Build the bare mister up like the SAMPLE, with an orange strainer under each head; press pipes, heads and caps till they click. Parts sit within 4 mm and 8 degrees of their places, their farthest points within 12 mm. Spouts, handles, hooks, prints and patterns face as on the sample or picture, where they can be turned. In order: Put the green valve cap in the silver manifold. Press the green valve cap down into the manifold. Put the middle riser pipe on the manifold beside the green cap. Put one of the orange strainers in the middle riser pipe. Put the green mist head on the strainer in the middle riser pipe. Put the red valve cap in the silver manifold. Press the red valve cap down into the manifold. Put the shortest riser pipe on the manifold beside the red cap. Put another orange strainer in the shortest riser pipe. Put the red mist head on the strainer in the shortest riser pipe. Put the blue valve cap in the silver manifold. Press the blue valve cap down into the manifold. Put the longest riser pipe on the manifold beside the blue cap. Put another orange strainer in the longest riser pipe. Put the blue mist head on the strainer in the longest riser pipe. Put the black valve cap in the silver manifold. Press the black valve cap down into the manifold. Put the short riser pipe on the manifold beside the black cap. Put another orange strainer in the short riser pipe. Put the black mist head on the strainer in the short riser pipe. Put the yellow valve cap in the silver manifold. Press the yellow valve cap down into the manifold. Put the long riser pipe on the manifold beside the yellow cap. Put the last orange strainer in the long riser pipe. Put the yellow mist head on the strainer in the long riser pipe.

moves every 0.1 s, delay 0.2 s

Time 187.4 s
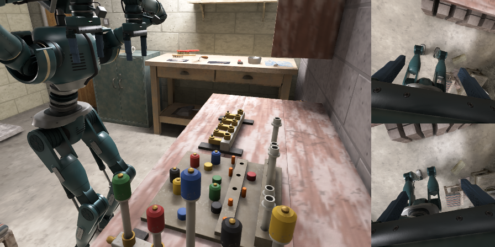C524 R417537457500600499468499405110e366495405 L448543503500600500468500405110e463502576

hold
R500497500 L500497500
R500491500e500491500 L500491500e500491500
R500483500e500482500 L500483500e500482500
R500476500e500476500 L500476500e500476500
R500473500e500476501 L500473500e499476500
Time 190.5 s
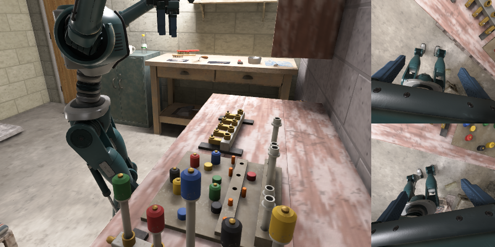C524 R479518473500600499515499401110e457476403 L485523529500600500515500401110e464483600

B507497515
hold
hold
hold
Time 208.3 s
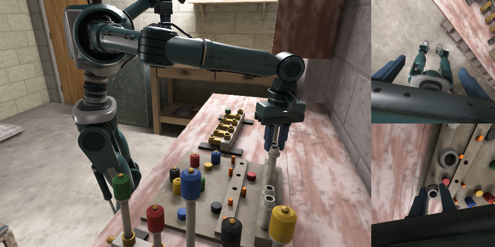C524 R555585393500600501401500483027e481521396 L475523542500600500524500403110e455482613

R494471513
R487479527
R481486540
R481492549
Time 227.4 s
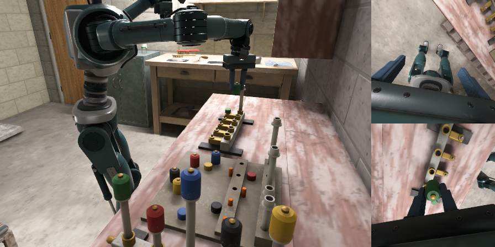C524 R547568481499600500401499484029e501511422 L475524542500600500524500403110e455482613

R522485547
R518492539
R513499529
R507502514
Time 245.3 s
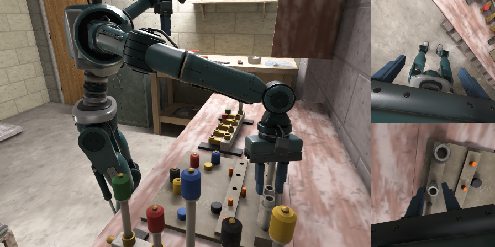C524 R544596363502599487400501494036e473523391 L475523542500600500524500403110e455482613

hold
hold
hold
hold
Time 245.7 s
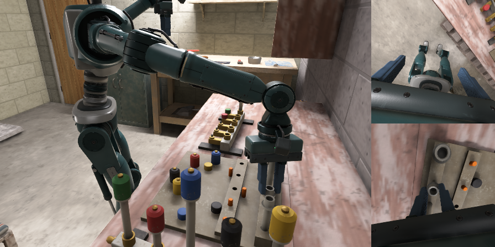C524 R544596363502599487400501494020e474523391 L475523542500600500524500403110e455482613

hold
R500498500
R500486500
R499474501
R496469506
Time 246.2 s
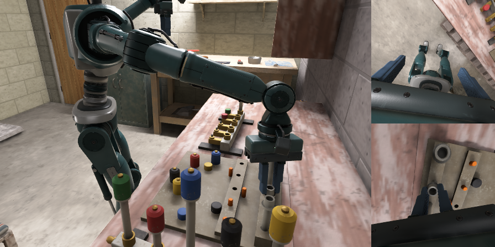C524 R544596363501599487400501494019e474523391 L475523542500600500524500403110e455482613

R491472514
R483479528
R475487539501501501500
R473493545
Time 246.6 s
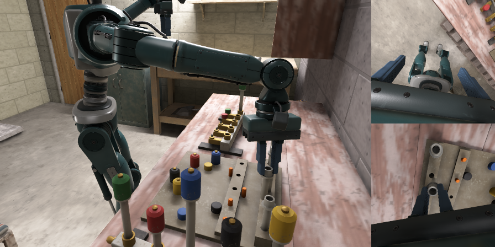C524 R541584367502599487400501494019e468520388 L475523542500600500524500403110e455482613

R477497546501501500500
R483498550501501500500
R489498555501502501500
R496498557
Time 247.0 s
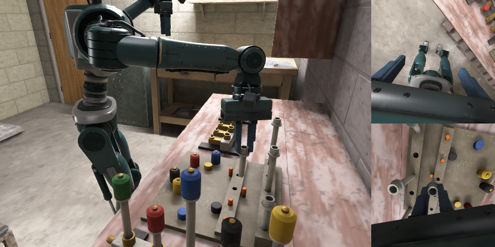C524 R531581385502599487400501495019e457520383 L475523542500600500524500403110e455482613

R502498558
R506498558501501500500e527495511 Le500500500
R508498557500502500500
R511496557
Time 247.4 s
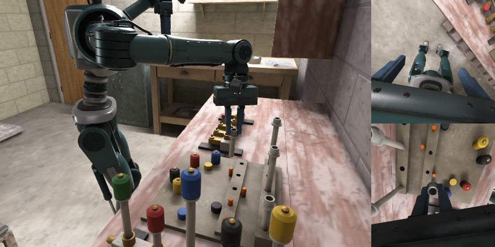C524 R530579408501599487400500497019e460519384 L475523542500600500524500403110e455482613

R511497556500501501500
R513497555501501500500
R514498554501501500500
R516497555500501500500
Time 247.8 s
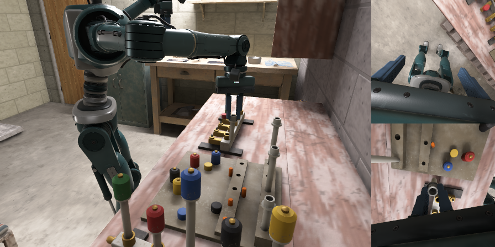C524 R535578432500599486400500499019e474517392 L475523542500600500524500403110e455482613

R516497555500501500500e537494538
R516497555500501500500
R516496555500501500500
R516497555500501500500
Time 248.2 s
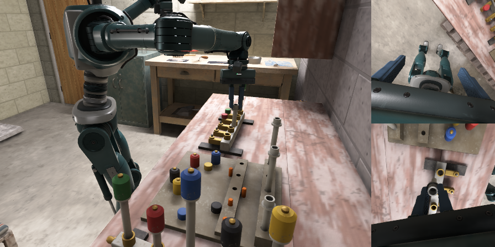C524 R541577455500599486400500501019e490515405 L475524542500600500524500403110e455483613

R516498554500501499500
R516499555501501499500
R515501553
R512505543500501500500
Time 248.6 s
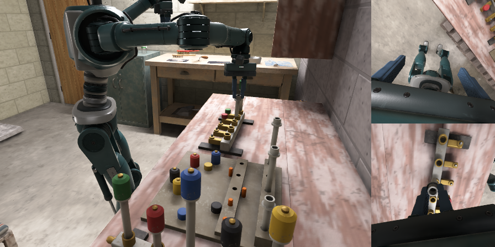C524 R548576478499599486400500502019e502515423 L475523542500600500524500403110e455483613

R509508531
R505506516
hold
R501500500
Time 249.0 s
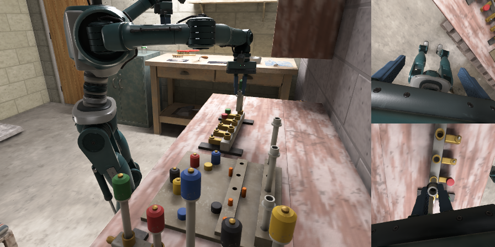C524 R553578494499599486400499504019e508516441 L475523542500600500524500403110e455483613

hold
hold
R500509499500500499500
R500517499500500498500
R500519499
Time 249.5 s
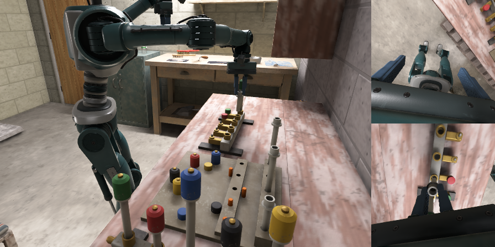C524 R553578494499599486400500503019e508517443 L475523542500600500524500403110e455483613

R500515500
R499513500
R500513500
R499513499
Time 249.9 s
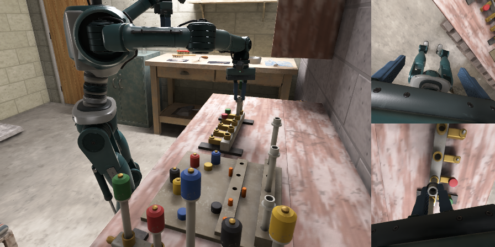C524 R553585494501599486400501504019e508520442 L475523542500600500524500403110e455483613

R498515498
R498520498
R498525497
R498525497
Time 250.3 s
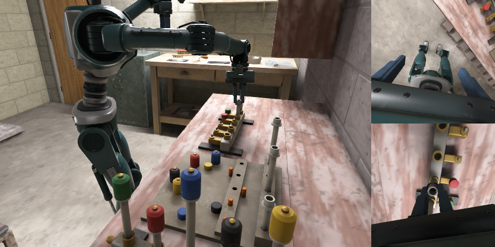C524 R553587494502599486400503504019e508521442 L474523542501600500524500403110e455483613

hold
R497524497500500502500
hold
hold
R499512498
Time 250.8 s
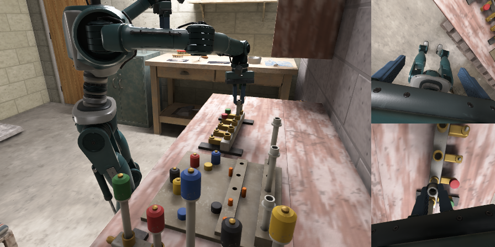C524 R553588494503599486400503503020e508522442 L474523542501600500524500403110e455483613

R500503499500500502514
R500501499
hold
hold
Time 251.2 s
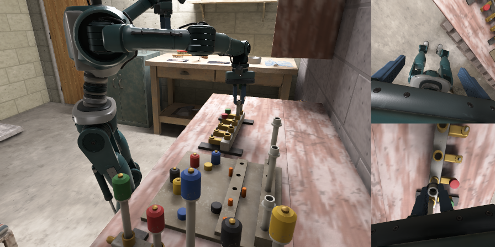C524 R553588494502599487400502503025e508521442 L475524542500600500524500403110e455483613

R500497500
R500488499e501490499
R499480496
R496482484501499500500
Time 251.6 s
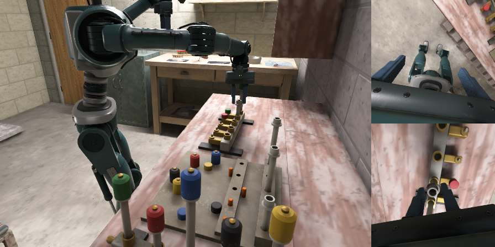C524 R553587494501599487400501503034e508521442 L475523542500600500524500403110e455483613

R492491469
R490500456502498501500
R488507449502497501493
R487511447502496501500
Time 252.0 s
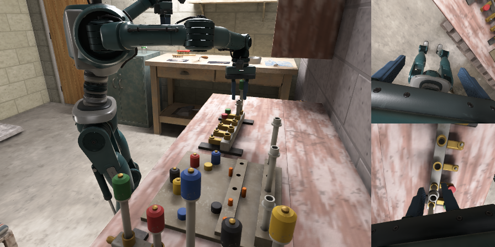C524 R551581485501599488400502502034e506517435 L475523542500600500524500403110e455482613

R486513446502496500500
R486513447502497500500
R487513448502497501500
R487513447502496501500
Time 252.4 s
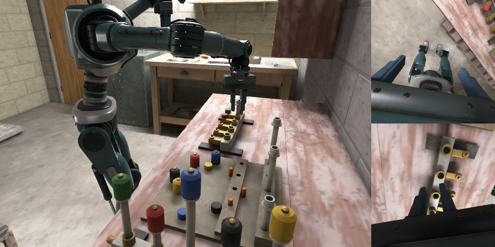C524 R545586463502600491400501497027e497519415 L475523542500600500524500403110e455482613

R487513447503496501500
R487513447502496501500
R487513447502496500500
R487513447502497500500
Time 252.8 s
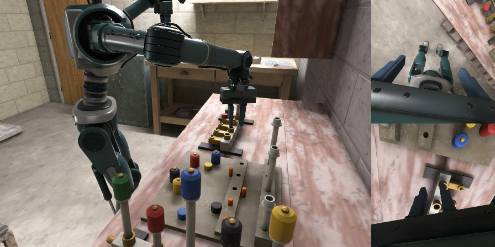C524 R540591441501600495400500491027e484521399 L475523542500600500524500403110e455482613

R487513447502497501500
R488514448502497501500
R488516451502497500500
R490517459501498500500
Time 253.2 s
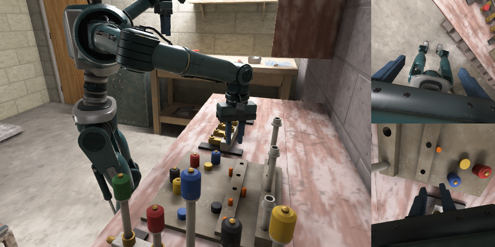C524 R534597419500600498401500486027e470522389 L475523542500600500524500403110e455482613

R493516471501498500500
R496511485
hold
hold
